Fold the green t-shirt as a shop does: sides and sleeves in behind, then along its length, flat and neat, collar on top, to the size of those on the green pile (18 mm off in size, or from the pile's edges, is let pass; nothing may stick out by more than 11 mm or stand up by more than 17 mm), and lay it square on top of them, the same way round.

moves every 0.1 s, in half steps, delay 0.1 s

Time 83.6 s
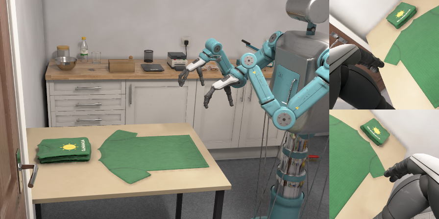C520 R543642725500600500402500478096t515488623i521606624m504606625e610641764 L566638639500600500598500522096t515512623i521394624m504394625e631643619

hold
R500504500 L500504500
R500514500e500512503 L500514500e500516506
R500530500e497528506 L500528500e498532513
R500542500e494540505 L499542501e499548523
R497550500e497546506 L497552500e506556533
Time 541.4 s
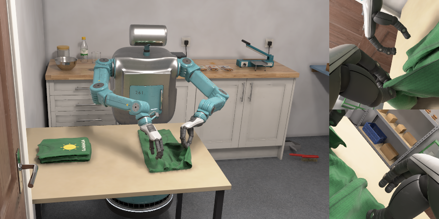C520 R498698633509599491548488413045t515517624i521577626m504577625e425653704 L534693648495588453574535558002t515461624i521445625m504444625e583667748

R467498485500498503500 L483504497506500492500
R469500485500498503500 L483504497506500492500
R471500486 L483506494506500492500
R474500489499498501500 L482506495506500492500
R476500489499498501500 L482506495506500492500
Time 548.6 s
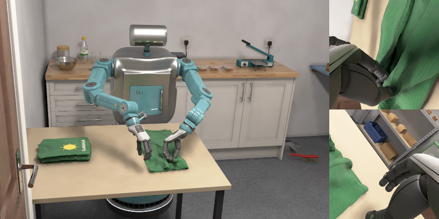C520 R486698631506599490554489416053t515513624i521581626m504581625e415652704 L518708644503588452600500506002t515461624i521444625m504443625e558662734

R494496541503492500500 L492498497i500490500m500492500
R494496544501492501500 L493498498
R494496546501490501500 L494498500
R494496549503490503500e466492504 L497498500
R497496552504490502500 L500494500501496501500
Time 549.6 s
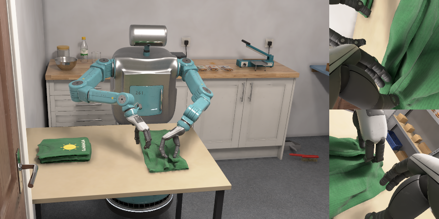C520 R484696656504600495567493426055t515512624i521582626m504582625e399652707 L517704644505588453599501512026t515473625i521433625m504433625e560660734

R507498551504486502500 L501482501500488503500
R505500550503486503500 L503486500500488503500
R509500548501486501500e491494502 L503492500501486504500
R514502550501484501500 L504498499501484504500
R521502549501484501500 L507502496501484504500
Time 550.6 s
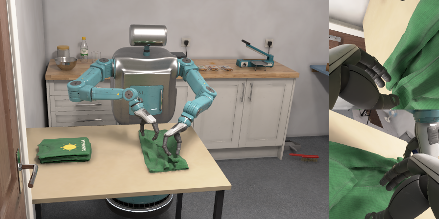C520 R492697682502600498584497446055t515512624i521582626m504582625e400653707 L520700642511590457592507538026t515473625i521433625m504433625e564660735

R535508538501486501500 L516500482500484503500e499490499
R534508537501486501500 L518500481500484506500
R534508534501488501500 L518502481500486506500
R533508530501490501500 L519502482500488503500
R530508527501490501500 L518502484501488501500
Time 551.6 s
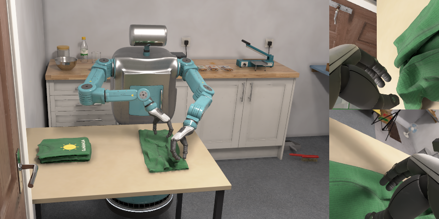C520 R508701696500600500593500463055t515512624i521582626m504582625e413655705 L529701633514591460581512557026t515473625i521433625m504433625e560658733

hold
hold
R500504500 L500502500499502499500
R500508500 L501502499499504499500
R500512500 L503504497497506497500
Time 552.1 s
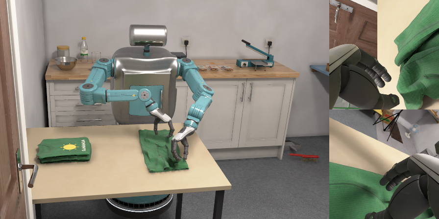C520 R508702697499600500593501463055t515512624i521582626m504582625e413655705 L529701633514590460582512556026t515473625i521433625m504433625e560658733

R500512500 L503506500497506497500
R500514500 L503510500497508497500
R500516500501500501500 L504512499499508496500
R500516500 L501514499499510496500
R500516500 L500516500497510497500
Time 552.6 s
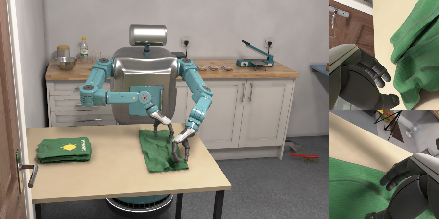C520 R508705697499600501593501463055t515512624i521582626m504582625e413657705 L530704633514589457586511550026t515473625i521433625m504433625e558659733

R500516500 L503518500497506497500
R501516499500500503500 L500518500499504499500
R500516500 L500520500
R500514500 L500522500
R500512500 L500520500
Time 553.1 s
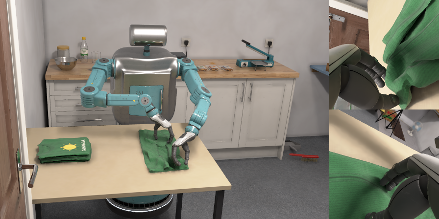C520 R508709697498600501593503463055t515512624i521582626m504582625e414659706 L530709633514588455588510547026t515473625i521433625m504433625e556661733

R500510500 L500516500
hold
hold
R499502499501500501500
hold
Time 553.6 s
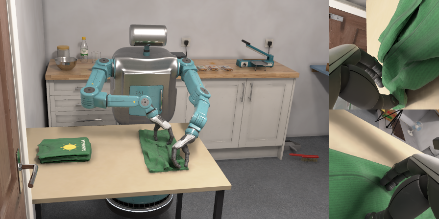C520 R508711697497600501593503463055t515512624i521582626m504582625e414660706 L530710633514588455588510547025t515473625i521433625m504433625e556662733

Lt501501499
hold
R501500501t500499500
R500500503 Lt501501500
R498502507
R498502510 Lt501497500i500503500m500502500
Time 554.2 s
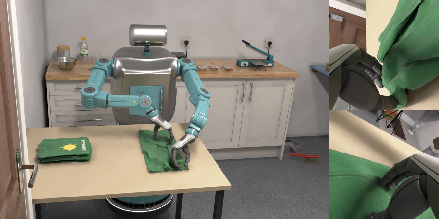C520 R508710697497600501593503463055t515512624i521582626m504582625e414660706 L530710633514588455588510547026t515474624i521433625m504433625e556662733

R500502511 Lt501493499i500505499m500503499
R500502511m499500500 Lt501491499i500506499m500503499
R499502514t501500500 Lt501494499m500502499
R498500513 Lt500499500i500501500m500501500
R498500513i500499499 Lt500502500
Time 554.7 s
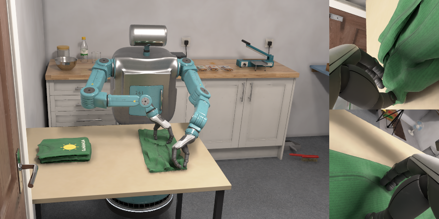C520 R508711700497600501593503463056t515512624i521582626m503582625e414660706 L530711633514588455588510547014t515466623i521438624m504436624e556662733

R500502511 Lt500503501
R501502510m501500500 Lt500503501i500499501
R500500508
R498500507i500501500
Ri500501501 Lm500501501
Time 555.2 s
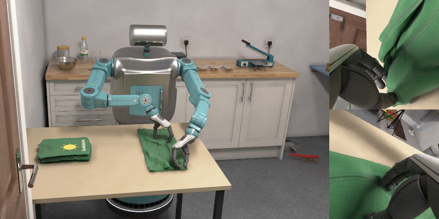C520 R508711703497600501593503463055t515512624i521581625m504582625e414660706 L530710633514588455588510547017t515469624i521437625m504436624e556662733

hold
hold
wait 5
R500502503
R500502506m500499501
R500502508
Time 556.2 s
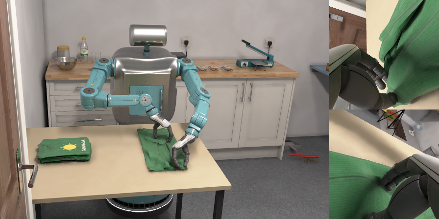C520 R508711703497600501593503463055t515512624i521582626m504582625e414661706 L530710633514588455588510547017t515469624i521437625m504437625e556662733

R498500507
R498502507
R498502507 L500500500
Rm500500499 L500490500
L500480500
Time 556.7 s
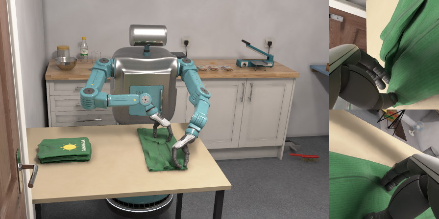C520 R507711705497600501593503463055t515512624i521582626m504582626e413661706 L530710633514588455588510547017t515470624i521437625m504437625e556661733

R498502504i501499499 L500474500
R497500508t500499500 L500476503t500503501i500497500m500497500
R497500511 L498478504503490503500t500504501i500496500m500495500
R497500511 L498482504505480506500m500496500
R497502511i499501501 L500484506508474509500t500502500
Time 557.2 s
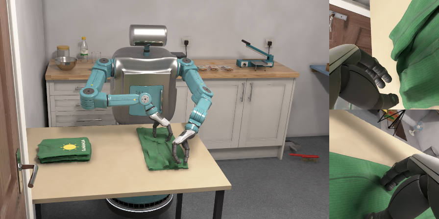C520 R507710707497600501593503463055t515511624i522581625m504582625e413661707 L530704634515589458584511553024t515473625i521434625m504433625e560660734

R498502510 L501484507510472510500
R498500510e499496499 L502486509511470509500e517484503
R497500511t500501500e497494500 L501486510510470507500
R497502511 L501488513508472509500
R497502511 L504490516510472510500
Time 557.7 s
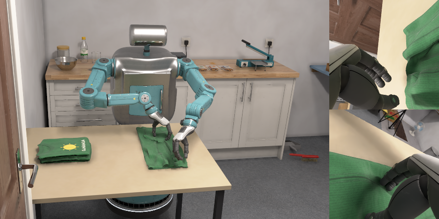C520 R506711710497600501593503463055t515512624i521582626m504582625e412661707 L530701636517594470567511573026t515474624i521433625m504433625e564657734

R497502511 L502492517510472510500
R498500510 L504494516508472509500
R498500507 L502498511505482506500
hold
hold
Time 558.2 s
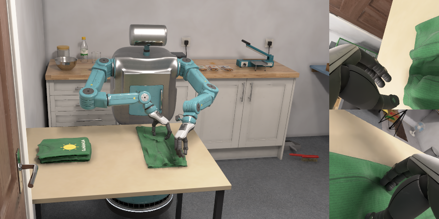C520 R506710712497600501593503463055t515512624i521582626m504582625e412661707 L531700640516596478552511585026t515474624i521433625m504433625e567657735

Rt500499500i501499499
hold
R500492500m500499501
R500474500
R500462500i500501501
R500462500m500500499
R500470497500504500500
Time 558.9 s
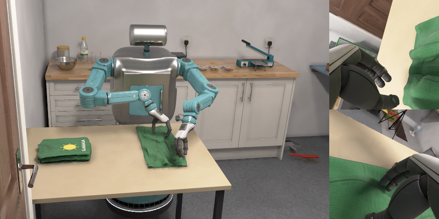C520 R506705712497600501593503463055t515511624i522582625m504581626e412658706 L531700640516596478552511585026t515474624i521433625m504433625e567657735

R499478493499508499500
R500484489499510499500m500501500
R498486483500512500500
R500486476500512500500
R498488469499514499500
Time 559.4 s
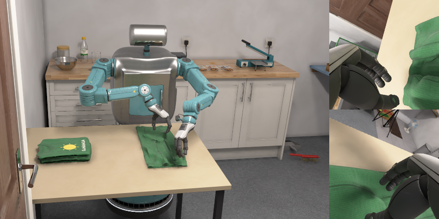C520 R505700709498600501590503456056t515511624i522582626m504582625e413656705 L531700640516596478552511585026t515474624i521433625m504433625e567657735

R497488459499514499500
R498488450499514499500
R497490443500514500500e494486497
R495492436500514500500e497486497
R496494430499512499500e497490497
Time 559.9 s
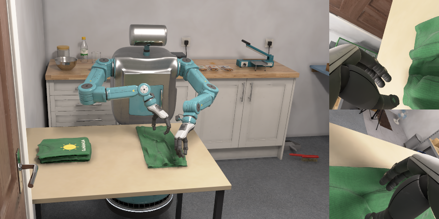C520 R505697697498600501584502445056t515511624i522582626m504582625e412653705 L531700640516596478552511585026t515474624i521433625m504433625e567657735

R496494428499512499500
R494496426499512499500
R497496426499512499500
R496498428499510499500
R496500430500510500500 L500500500
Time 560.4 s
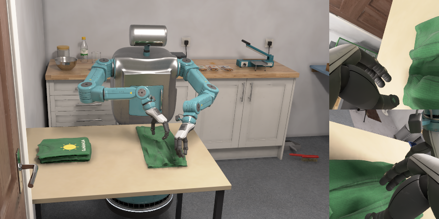C520 R503696678500600500577501436056t515511624i522582626m504582625e413652705 L531699640516596478552511585026t515474624i521433625m504433625e567657735

R495500436500508500500
R498500442499508499500
R499500457
R499500479
hold
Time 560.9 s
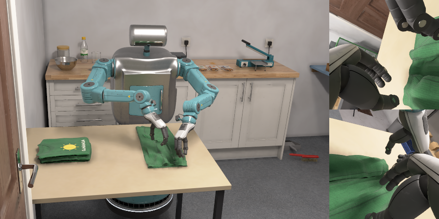C520 R502696664500600501573500432056t515511624i522582626m504582625e416652704 L531699640516596478552511585026t515474624i521433625m504433625e567657735

hold
R497500494500502500500t500503500i499497500m500498500 L500502500503498500500t500502500i500498500m500498500
R496502484500504500500t500504500i499498500m500499500 L499502499504496502500t500508500i500492500m500492500
R495502477501504501500t501512499i499493499m500496499e507490499 L497502500506494503500t500512500i500488500m500488500
R494502473501504501500t500503500i500498500m500499500 L497504500507492505500
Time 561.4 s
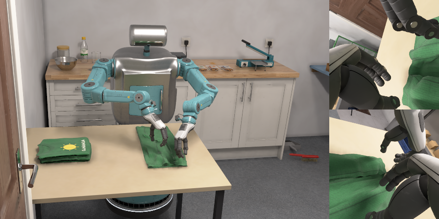C520 R502696661500600501572501431048t515516624i521579625m504580625e417652704 L531700640515597481550509586040t515480625i521426626m504425626e566657735

R493502471501504501500t500498500i500501500 L500504500507492505500
R493504469501506501500 L499506499507490505500
R493504466500506500500i500501500 L499506499508490506500
R496506466500506500500 L497506500508490506500
R494508464501506501500 L500504500508488506500
